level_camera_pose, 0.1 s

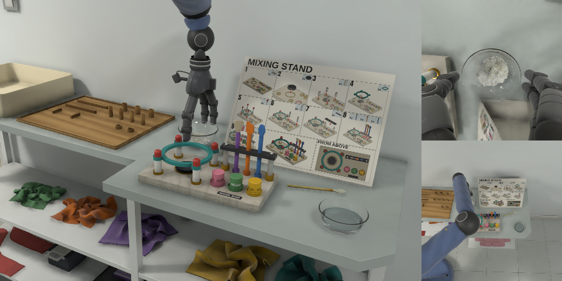R -23 456 1165, 0 100 -1, 40 1 92, 136, tips 0 -80 177, 15 78 178, -15 78 179. Base. Camera 518, 1 40 92, 100 -3 0
R494614541500600499540501592136t500500500i500500500m500500500 B500500500

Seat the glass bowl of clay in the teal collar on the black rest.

R494614541500600499540501592132t500504500i500497499m500497499
